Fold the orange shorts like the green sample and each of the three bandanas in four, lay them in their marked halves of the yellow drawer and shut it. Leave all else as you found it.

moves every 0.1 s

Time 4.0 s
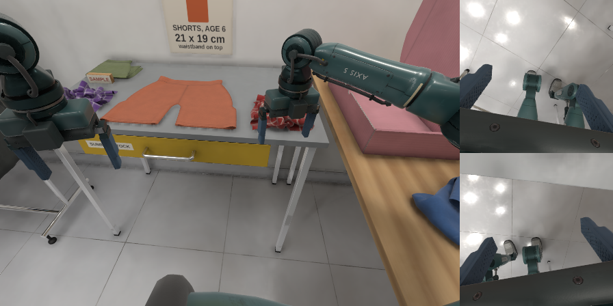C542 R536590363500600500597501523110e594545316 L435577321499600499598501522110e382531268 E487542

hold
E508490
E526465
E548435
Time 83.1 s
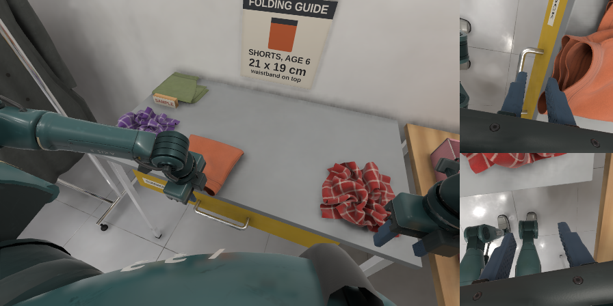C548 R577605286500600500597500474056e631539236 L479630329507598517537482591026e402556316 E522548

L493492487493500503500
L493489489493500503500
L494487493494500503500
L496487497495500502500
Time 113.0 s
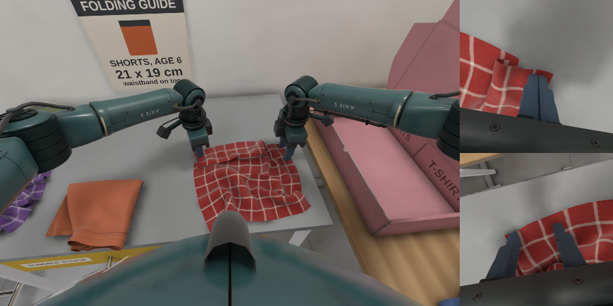C550 R543632361500600500510500401044e590554306 L479635360501600500467500594000e426562309 E500550

R500504500
hold
hold
hold
R500501501
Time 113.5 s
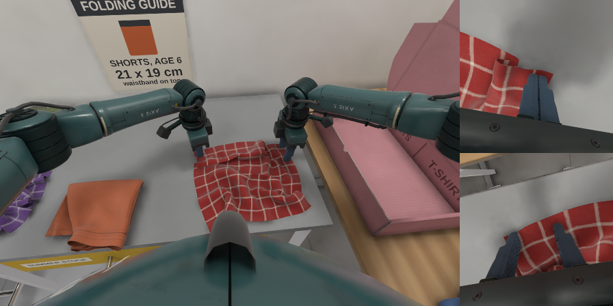C550 R543633360500600500510500401044e590555306 L479635360501600500467500594000e426562309 E500550

R500503501
R500504501
R500504500
R500504500
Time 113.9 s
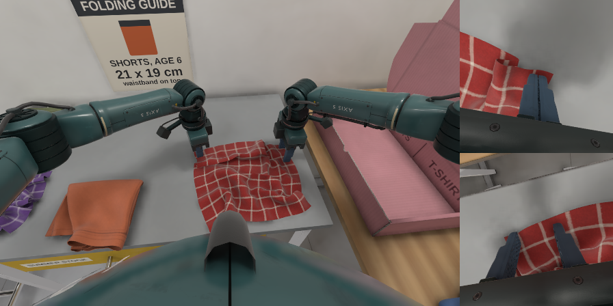C550 R543634361500600500510500401044e589555306 L479635360501600500467500594000e426562309 E500550

R500505500
hold
hold
R500504500
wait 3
R500504500499500500497
hold
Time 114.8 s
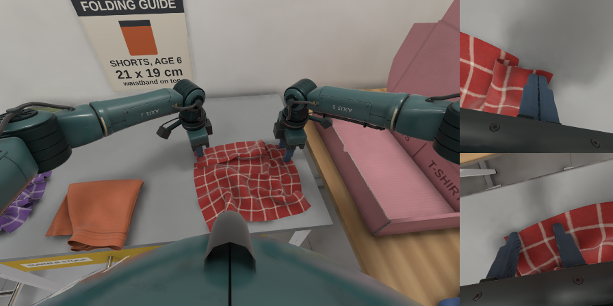C550 R543634361500600500510500401041e589555307 L479635361501600500467500594000e426562309 E500550

R500504499500500500497
hold
R500504499499500500497
hold
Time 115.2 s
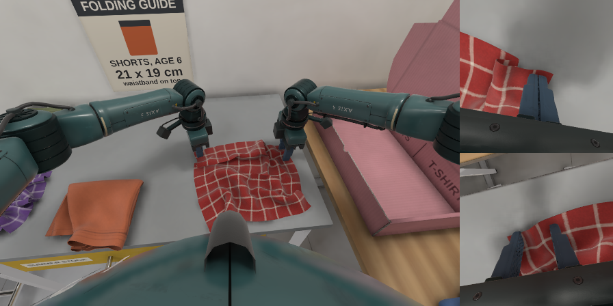C550 R543634361499600501510501401036e589555306 L479635361501600500467500594000e426562309 E500550

R500504499499500500497
hold
R501504499499500500497
hold
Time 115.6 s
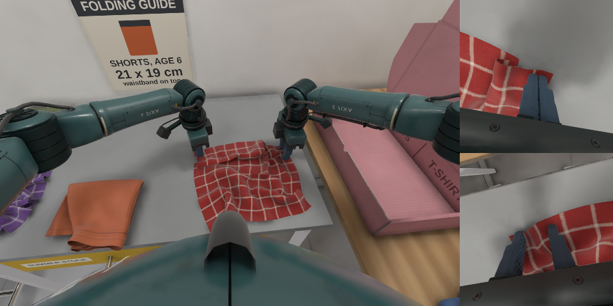C550 R542634361499600500510501401030e589555306 L479635361501600500467500594000e426562309 E500550

R501505499499500499497
hold
R501504499499500500497
hold
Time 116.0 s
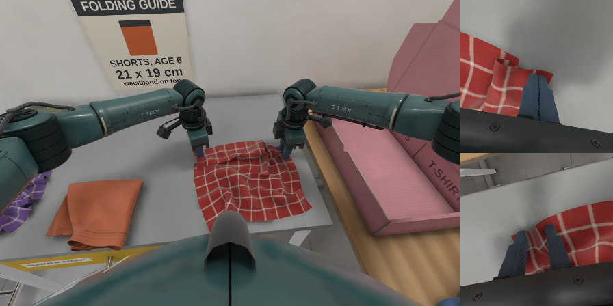C550 R542634361499600501510501401025e589555307 L479635361501600500467500594000e426562309 E500550

R501504499499500500497
hold
R501505498500500499497
hold
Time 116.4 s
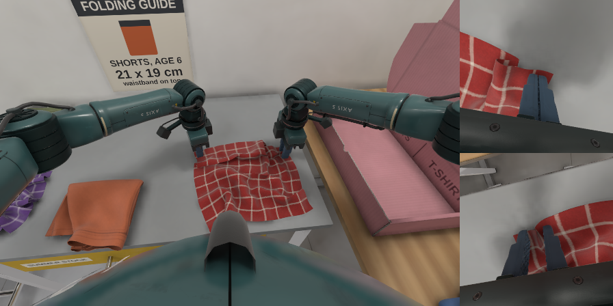C550 R542634361499600501510501401019e589555306 L479635361501600500467500594000e426562309 E500550

R501504498499500499497
hold
R501505499499500500497
hold
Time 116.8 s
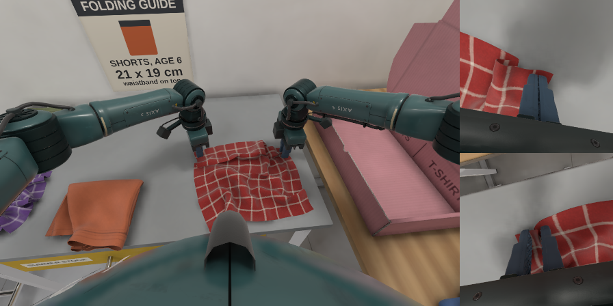C550 R542634361500600501510501401014e589555306 L479635361501600500467500594000e426562309 E500550

R501504499499500500497
hold
R501504499499500499497
hold
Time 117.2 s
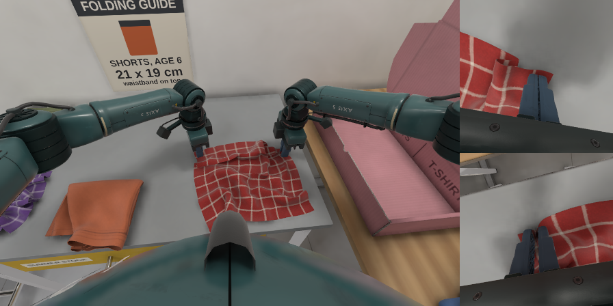C550 R542634361499600501510501401007e589555306 L479635361501600500467500594000e426562309 E500550

R501505498499500500497
hold
hold
R501504499
hold
hold
R501505499
hold
hold
R501504499
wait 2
R501505499
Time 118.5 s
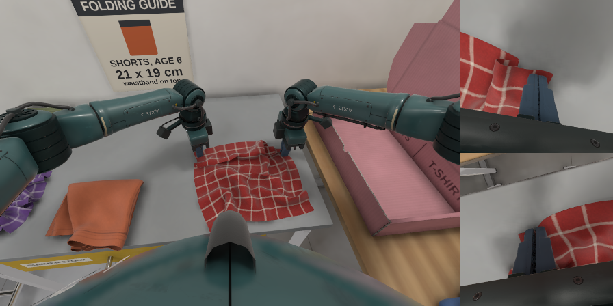C550 R543634361499600501510501401003e589555306 L479635361501600500467500594000e426562309 E500550

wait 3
L499504501
L498503503
L497503505
L496503507
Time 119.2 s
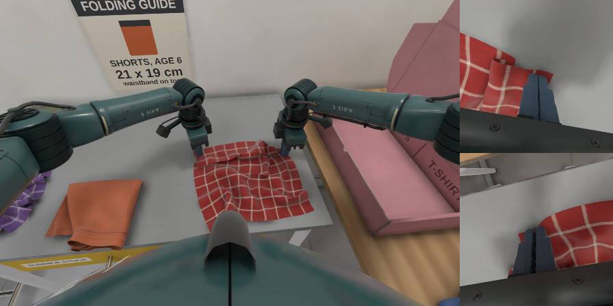C550 R543634361499600501510501401003e589555306 L478635362501600500467500594000e427562309 E500550

L496502509
L496502510
L496502511
L495502511
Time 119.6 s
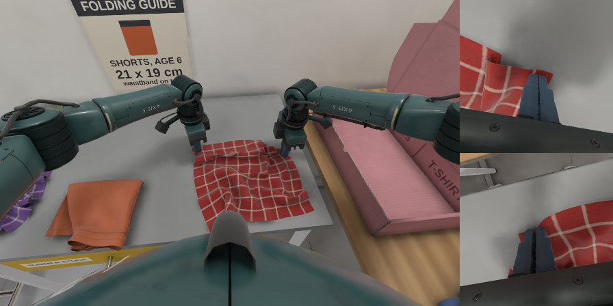C550 R543634361499600501510501401003e589555306 L477635366501600500467500594000e429562310 E500550

L495502511
L496502510
L497502508
L497502507
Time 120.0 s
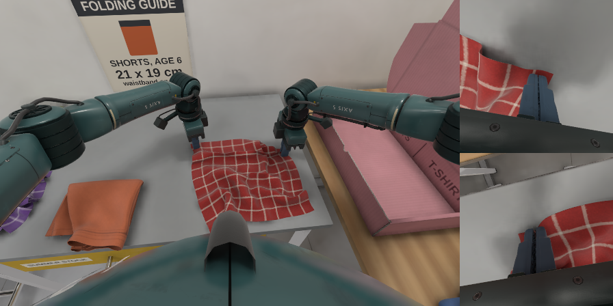C550 R543634361499600501510501401003e589555306 L475635369501600500467500594000e432562310 E500550

hold
hold
L500502501
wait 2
L500496501
L500493500
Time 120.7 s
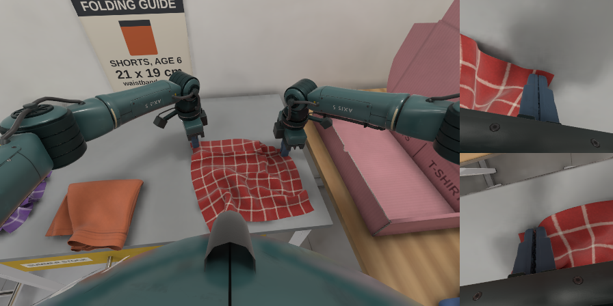C550 R543634361499600501510501401003e589555306 L475634370500600500467500594000e432561310 E500550

L500494500
L500498500
hold
hold
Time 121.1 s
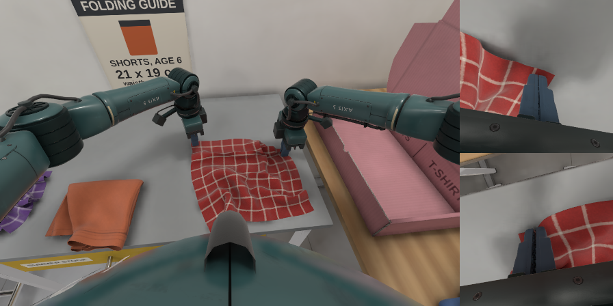C550 R543634361499600501510501401003e589555306 L475632370501600500467500594000e431561310 E500550

hold
hold
L500501501
hold
L501501501
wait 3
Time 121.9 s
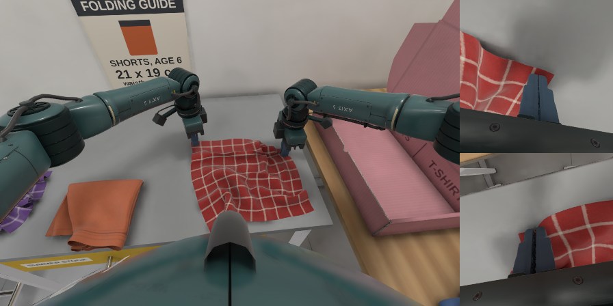C550 R543634361499600501510501401003e589555306 L475632370501600500467500594000e432561311 E500550

L500499499500502501536
L500498497500504501500
L500497496500506500500
L500498496499507500500
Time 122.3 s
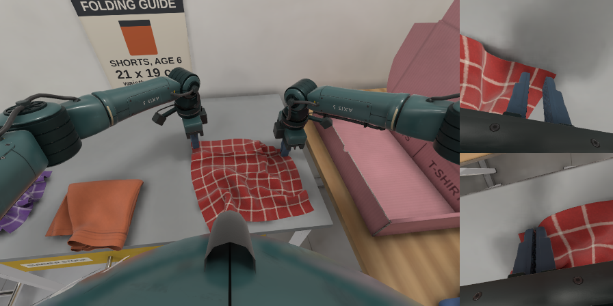C550 R543634361499600501510501401003e589555306 L475632369500600500472500596023e430560310 E500550

L500499497499507500500
L501501498500508500500
L500505499500506500500
L499508499500504500500
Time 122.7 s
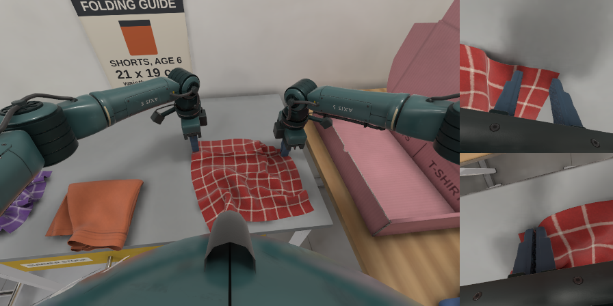C550 R543634361499600501510501401003e589555306 L475632368500600500482500598036e430560310 E500550

L499507500
hold
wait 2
L500501500
L500503500
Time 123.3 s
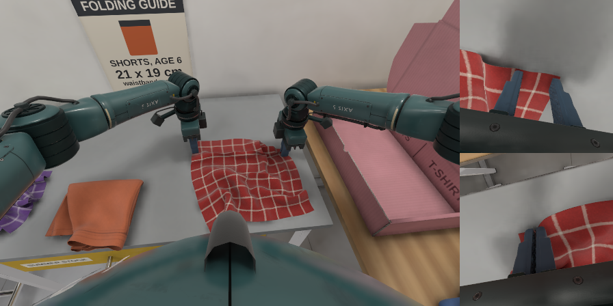C550 R543634361499600501510501401003e589555306 L475634368500600500483500599036e430561310 E500550

L500504500
L500504500
L500504501
L500505501
